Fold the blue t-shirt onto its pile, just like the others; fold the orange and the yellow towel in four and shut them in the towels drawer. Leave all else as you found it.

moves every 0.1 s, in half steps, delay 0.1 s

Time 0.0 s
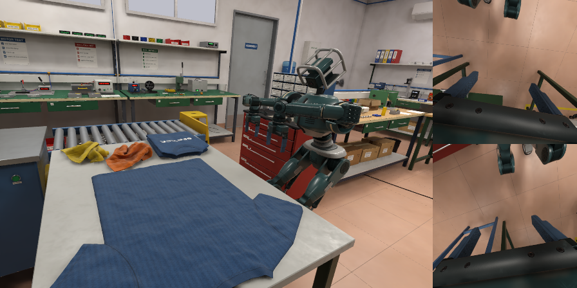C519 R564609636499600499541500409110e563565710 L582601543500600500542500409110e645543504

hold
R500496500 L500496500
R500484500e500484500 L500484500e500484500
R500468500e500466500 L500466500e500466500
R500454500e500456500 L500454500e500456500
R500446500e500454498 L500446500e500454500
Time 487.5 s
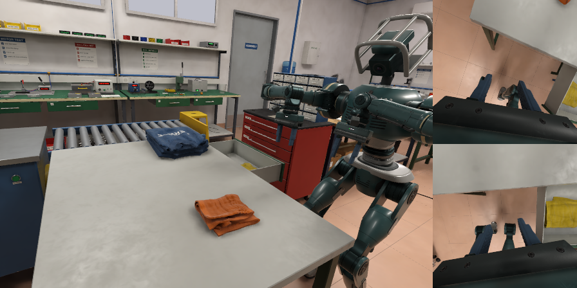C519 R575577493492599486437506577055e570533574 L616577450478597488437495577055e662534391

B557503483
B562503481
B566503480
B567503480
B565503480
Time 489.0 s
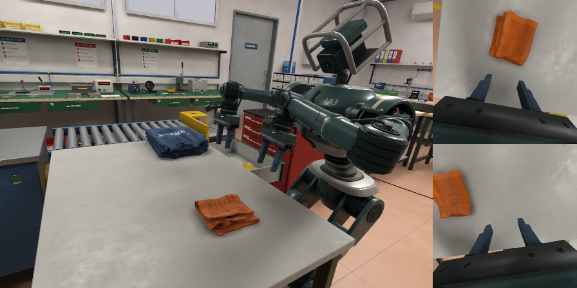C519 R509577475490599488449506586055e517533556 L544577426476597492450495586055e580535361

hold
hold
hold
R493500484 L496500504498500500500
R484502463500500498503 L490502507496500500500
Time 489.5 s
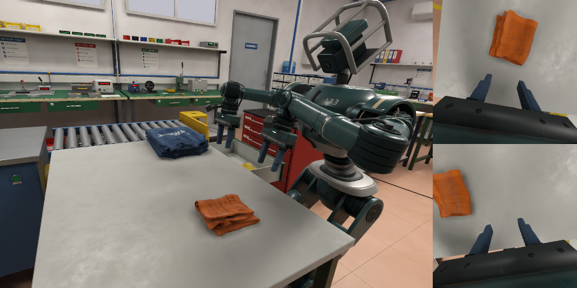C519 R509577475490599488449506586055e518533556 L544577427476597491449495586055e580535361

R477506443500500496500 L481506511494500500500
R472508430500500496500 L477508513494500500500
R472508428498500496500 L477512513494500500500
R474512430498500496500 L477514513494500500500
R474514432498500496500 L477518513492500500500
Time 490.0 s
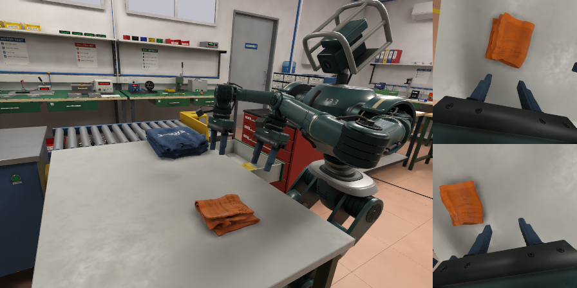C519 R503578460494599487449508586058e513533541 L539579429477596487449500586055e575534366

R476518435500500496500 L477522511492500500500
R479520439500498496500 L477524511492500502500
R481522443498498496503 L477524509494500502500
R483522445498500496500 L479526509494500500500
R485524449 L480528507492502500500
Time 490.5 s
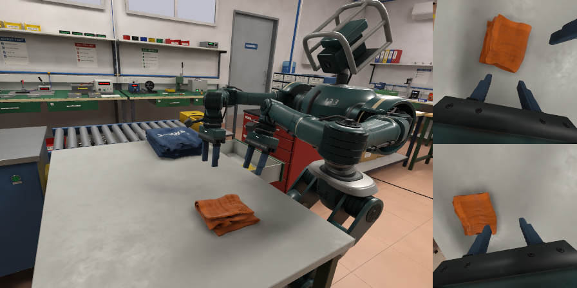C519 R497584442499599487449511585061e512536524 L532585432477595479449506586055e569536373

R489526451498500496500 L480530505492502500500
R491528455498500496500 L480530505494500500503
R492530457498500496500 L480532505494500500500
R494532462500500496500 L480534503494500502500
R496536466 L482536501496500502500
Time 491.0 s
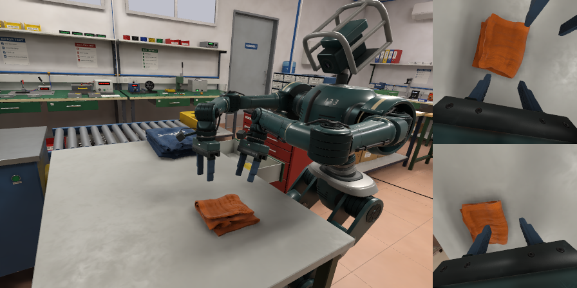C519 R494590430503599486450513585061e514540509 L527593434478594474450512586058e565539378

R500542468500500498500 L482538501498500500500
R500552470500498496500 L482544499
R499558474502498496500 L482548499
R501552480 L484542499
R503536486 L490530499
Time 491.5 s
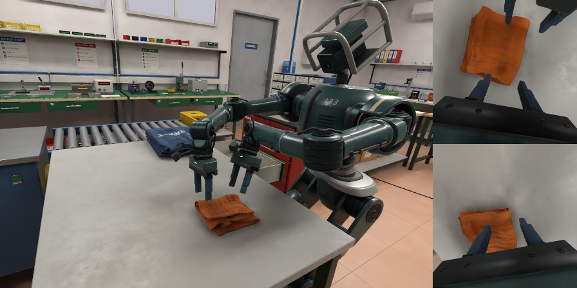C519 R494604421507599488449514585061e519546498 L522605434478593472450514585058e564544381

R502518494 L494516500
R500506498
hold
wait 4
L502500500
hold
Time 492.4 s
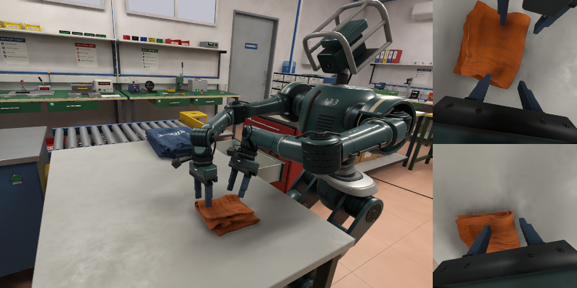C519 R494608420507599488450514585061e521548495 L521608434477593472450514585058e564547382

hold
hold
R500504500 L498504500498500502500
R500510500 L494508498498500504500
R500516500500500498500 L490514495496502506500
R500518500 L490516495496502508500
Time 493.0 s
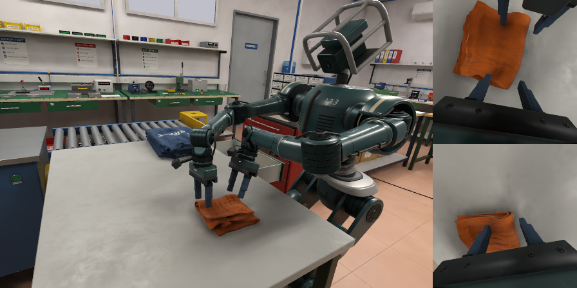C519 R494609420507599488450514585061e521549495 L521609434476593471450514585058e563547382

R500514500 L490516497496502508500
R498510500 L494512498
L496506498
hold
R500502500
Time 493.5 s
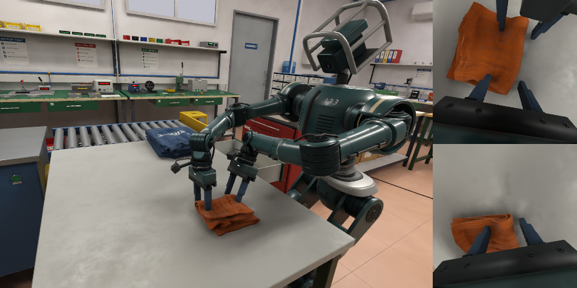C519 R493612420508599488450514585061e521550494 L519612433472590468450514585058e563548383

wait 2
R500500500
R500502500
R500504500 L498502500
R500506500 L498504498
R500506498
R502506498
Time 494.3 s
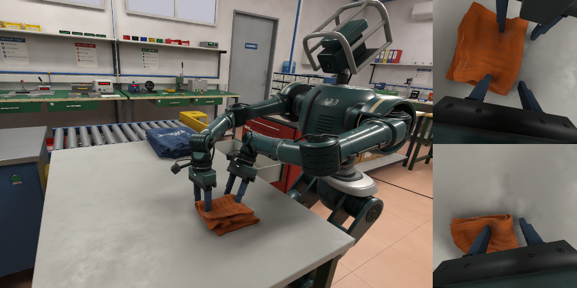C519 R493613420508599488450514585061e521551494 L518613432472591468450514585058e563549383

R502506500 L500504500
R500506500502502500503 L498504498
L498504498
R500506500
R500506500500500500503
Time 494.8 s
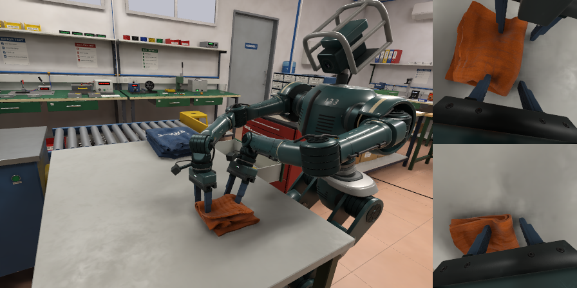C519 R494613420507599488450514586061e522551493 L518613432472590468450514585058e563549383

L498504500
hold
L500502500
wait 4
R500506500502500500494 L500502498500500502494
R502506498 L500502496
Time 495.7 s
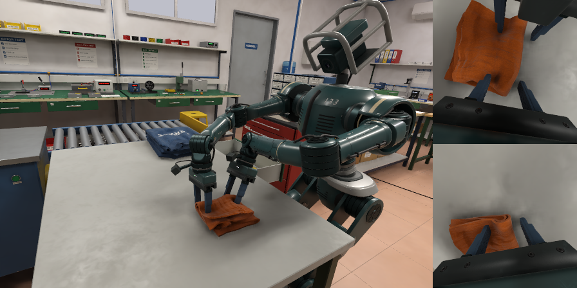C519 R494613420508599487450515586064e522551494 L518614432472590468450514585058e563549383

R502506496502500500491 L500504494500500500493
R502506496 L502504494
R502506498502500500494 L502502494502500500495
R504506496 L502502494
R502506496502500500494 L500504494500500500495
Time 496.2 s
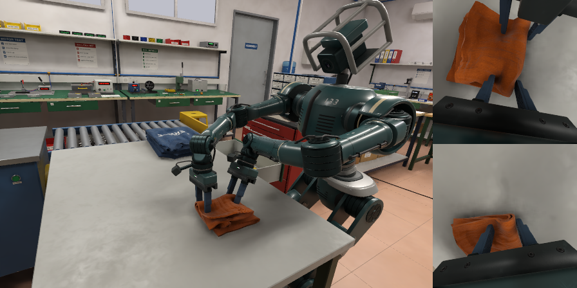C519 R494613418508599487450515585046e522551492 L519614431471590468450514585042e564549381

R504506494 L502504494
R502506496502500502494 L502504494500500498494
R502506496 L502504494
R502508498502500500494 L502504496502500500495
R502508496 L502504494
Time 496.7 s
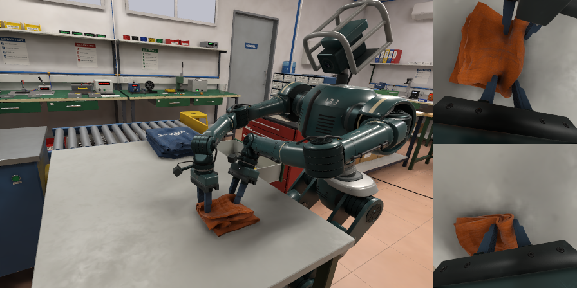C519 R495613417507599488450514585034e523551491 L519614430471590468450515585032e565549380

R502508498502500500494 L502504494500500500494
R502506496 L502506494
R502506496502500500493 L502506494500500498494
R502508494 L504506494
R502508496502502500490 L504506494502500498494
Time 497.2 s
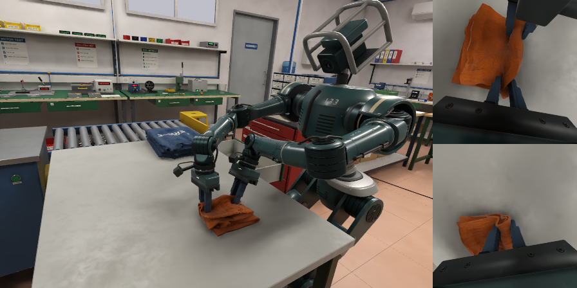C519 R496613416508599487450515585021e524551490 L520613428471590468450514585018e565549379

R502508496 L504506494
R500508496502500500491 L504506494500500500493
R500508494502500500491 L504506494500500500493
R500508496500500500492 L502506494500500498494
R500508498500500500492 L500506496500500498494
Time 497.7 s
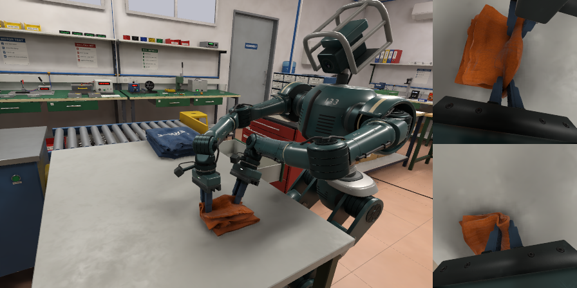C519 R497612414508599488450514585016e525550488 L521613427470590468450514585011e566549378

R498508500500500500492 L500506498500498498495
hold
hold
R498506500
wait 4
R498496498 L502494498
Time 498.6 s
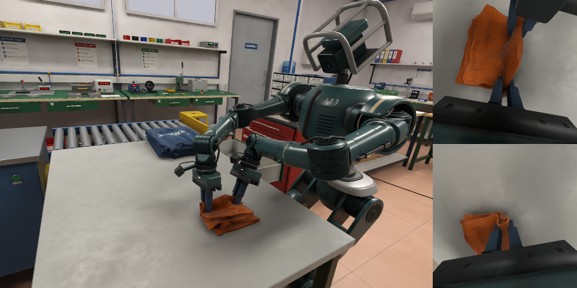C519 R497612414508599488450514585015e525550488 L521613427471590468450514585010e566548378

R498482496 L502482496
R500466492500500502500 L502464494502500498500
R505450490 L504450494
R505444490500502502500 L506444494
R502444492500504502500 L506444492502502500500
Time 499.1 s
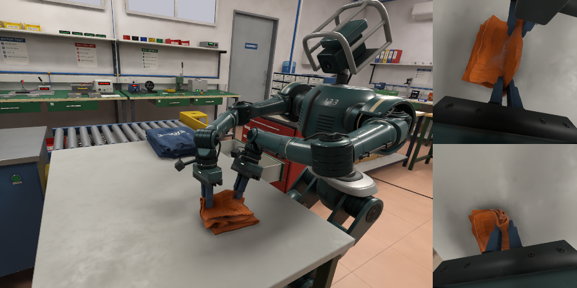C519 R497607413507599489450513585014e524546488 L521608426471591469450514586010e567545376

R504440492502506502500 L507442490504506500500
R504436492504508502500 L511438489504508500500
R506436492504508502500 L513438487504508502500
R504440496504510502500 L511442487504508502500
R504450498506510502500 L509450490504508502500
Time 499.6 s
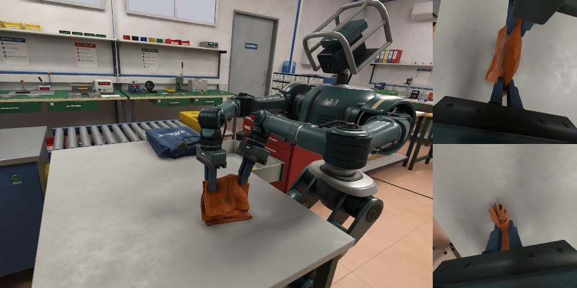C519 R499589411504599491454510588014e525537486 L524590423468591473454510588010e571537370

R502460498506510502500 L508460494504510500500
R502470504504520502500 L506472498504518500500
R501478512502528500500 L504480504504528500500
R499482522502532500500 L502484508504532500500
R496484530504534500500 L501484510504532500500
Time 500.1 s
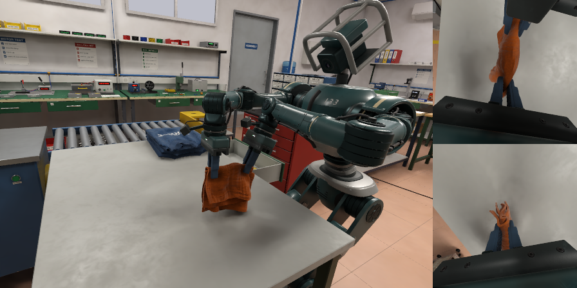C519 R501579411502600494464506593014e525532485 L525580422465591480464507593009e577533365

R496486538504536500500 L499486512504532500500e517488487
R495488546502536500500 L499486514502534500500e513490491
R493490552502534500500 L499488516502534500500
R493490554502534500500 L497490516504534500500
R495492556504534498500 L497492518504534500500
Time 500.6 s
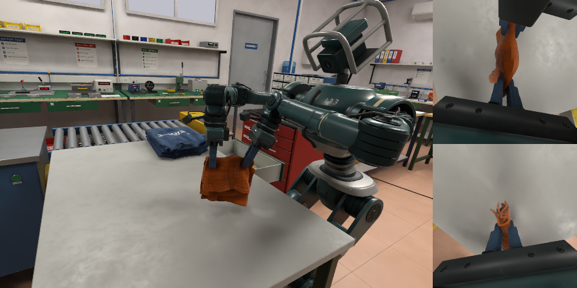C519 R499575423500600496497504600014e519529496 L525576425460592495496504600009e580531361

R495492556504534498500 L497492518504534500500
R495494556504534500500 L495494518504534500500
R497494554502534500500 L493496518504534500500
R497496552502534500500 L493496518502534500500
R499498548502534500500 L493498518502534500500
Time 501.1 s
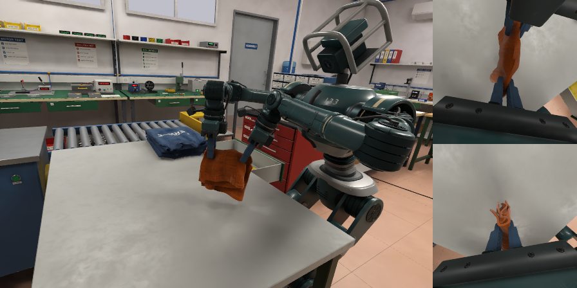C519 R498573436500600499524501597014e515529511 L524574430461592509524500597009e582533360

R499500546502534500500 L491500518502534500500
R501500544502534500500 L489500517500534500500
R501500544500534500500 L489500519500534500500
R501500544500534500500 L489500521500534500500
R503500544500534500500 L489500521500532500500
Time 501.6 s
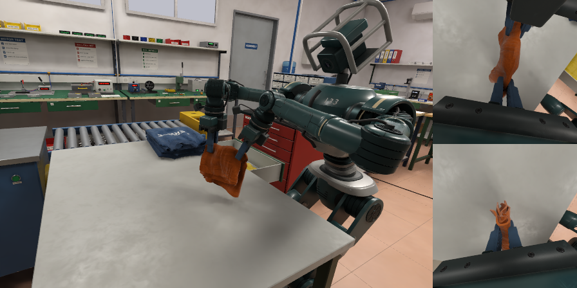C519 R499573449500600500552500586014e513529523 L521574434466591522552499585009e581535361

R505500546500534500500 L487502523500534500500
R505500546500534500500 L487502525500534500500
R505500544500534500500 L485500525500534500500
R507500544500534500500 L485498525500534500500
R507500544500534500500 L485500525500534500500
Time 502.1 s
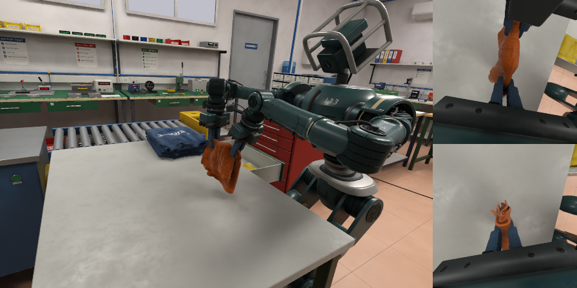C519 R500573462500600500577500564014e513529535 L517574441475591532577499563009e576537365

R509500547500534500500 L482500527500534500500
R509500545500532500500 L482500529500532500500
R508498537502526500500 L487500523500526502500
R507498526502520500500 L491500516500520502500
R503500512500512500500 L496500508
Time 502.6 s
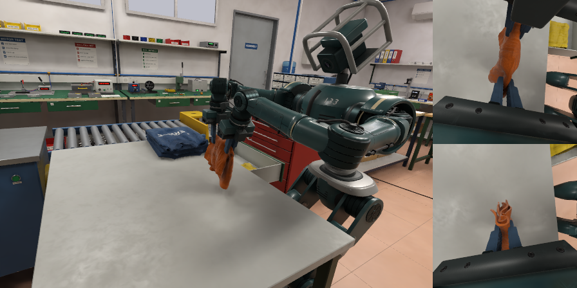C519 R502573474500600500592500539013e515529547 L513574449485591538592499539009e569538372

hold
hold
hold
hold
hold
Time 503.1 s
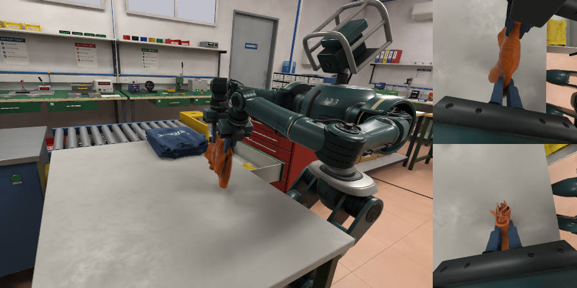C519 R503573475500600500594500535013e515530548 L512574450486591539593499536009e569538373

hold
hold
hold
hold
B499500500
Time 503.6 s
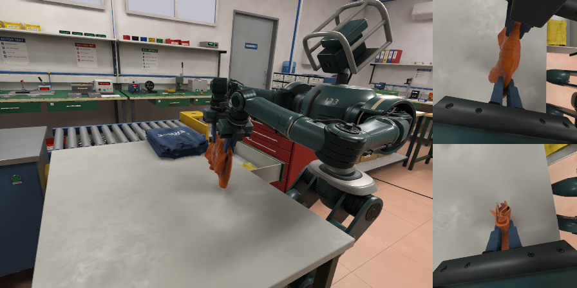C519 R503573475500600500594500535013e515530548 L512574450486591539593499536009e569538373

B495500501
B486499504
B475498508
B464497512
L502498500 B454496515
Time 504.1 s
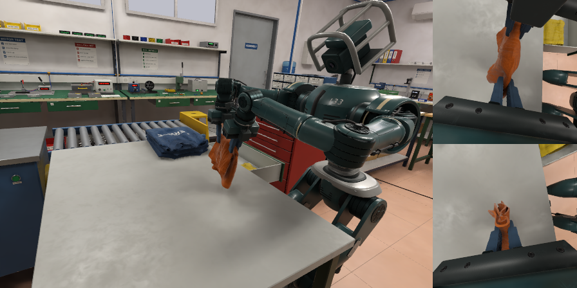C519 R510573476500600500593500537013e519530549 L519574451485591539593499537009e575538375

B446495517
B440494519
B436494520
B434494521
B434494521
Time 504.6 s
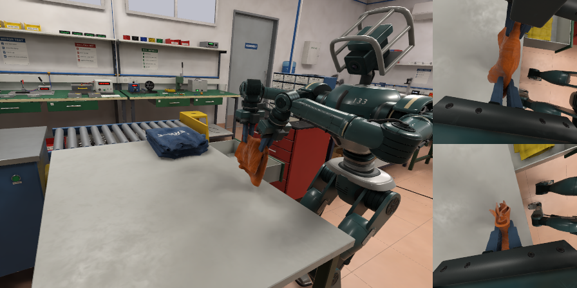C519 R538573483500600500591500543014e541530556 L549574458483591538590499543009e608538385

B437494520
B441494519
B446494517
B454496515
B463497512
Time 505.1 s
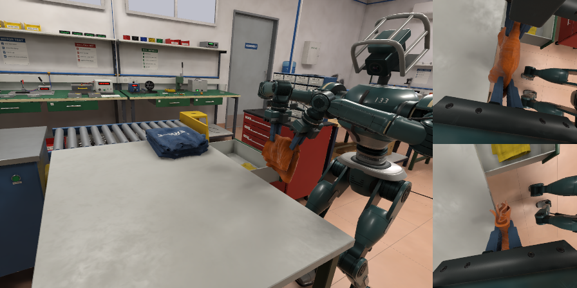C519 R567573491500600500587500548014e566529565 L580574468480591536587499549009e645538400

B474498508
B485499504
hold
hold
R498500500
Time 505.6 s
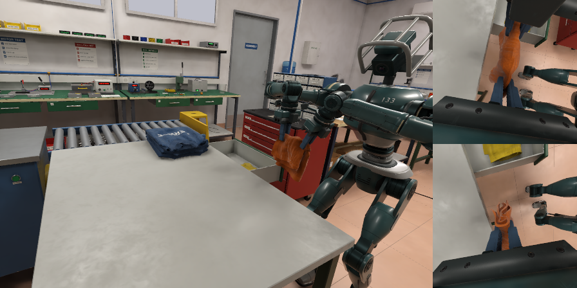C519 R576573495500600500586500550014e575529569 L590574471479591536586499551009e658538406

hold
hold
hold
hold
R500500500500500500500 L500500500500500500500
